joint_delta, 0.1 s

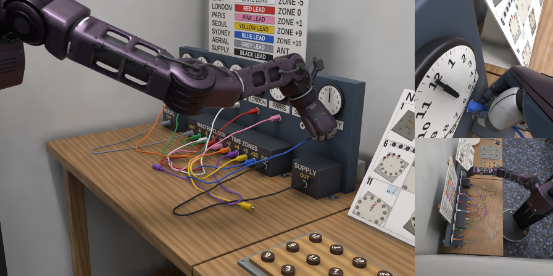R joints 20 61 1 60 38 -67 116, 456 -650 139, 70 2 -72, -45 -77 -46, 2, tips 13 29 104, 13 48 106, 6 38 53, -8 36 47, -19 35 43. Torso joints 721. Base. Camera -692 -820 492, 88 36 -31, 38 -92 0

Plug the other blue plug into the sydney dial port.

R487505506513502495505501t500498500i500502500m500500501r500500500l500500500 B500500500
